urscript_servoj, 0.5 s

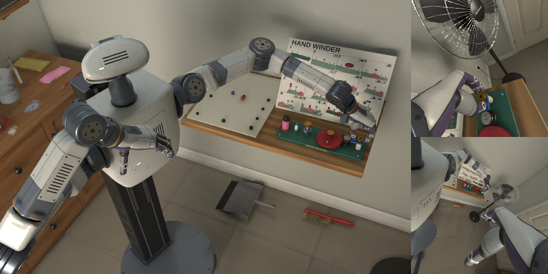R joints -67 130 126 118 -49 88 -172, 299 -117 458, -1 0 -100, 18 98 0, 96, tips 15 -12 123, 21 106 124, 4 106 125, -13 107 122, -28 104 102. L joints 33 86 -44 81 66 -48 39, 505 666 68, -1 0 -100, -82 -57 1, 18, tips 15 -30 124, 24 -63 126, 6 -63 125, -10 -41 58, -21 -40 53. Torso joints 696. Base. Camera 935 -439 1186, -55 46 -70, 70 71 -9
servoj([-1.1641, 2.2622, 2.2004, 2.0648, -0.8477, 1.5435, -3.0063]) # right
rq_move(0) # right
set_thumb([0.015, -0.012, 0.123]) # right
set_index([0.021, 0.106, 0.124]) # right
set_middle([0.004, 0.106, 0.125]) # right
set_ring([-0.013, 0.107, 0.122]) # right
set_little([-0.028, 0.104, 0.102]) # right
servoj([0.5742, 1.4953, -0.7730, 1.4068, 1.1432, -0.8290, 0.6744]) # left
rq_move(208) # left
set_thumb([0.015, -0.030, 0.124]) # left
set_index([0.024, -0.063, 0.126]) # left
set_middle([0.006, -0.063, 0.125]) # left
set_ring([-0.010, -0.041, 0.058]) # left
set_little([-0.021, -0.040, 0.053]) # left
set_torso([0.696])
set_base([0.000, 0.000, 0.0000])

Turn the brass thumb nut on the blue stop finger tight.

servoj([-1.1632, 2.2615, 2.2009, 2.0654, -0.8470, 1.5440, -3.0062]) # right
servoj([0.5740, 1.4353, -0.6954, 1.1190, 1.8895, -0.8606, -0.6360]) # left
rq_move(247) # left
set_thumb([0.016, -0.043, 0.120]) # left
set_index([0.023, -0.053, 0.123]) # left
set_middle([0.006, -0.054, 0.122]) # left
set_ring([-0.011, -0.042, 0.056]) # left
set_little([-0.022, -0.042, 0.051]) # left
set_base([0.000, 0.000, 0.0002])
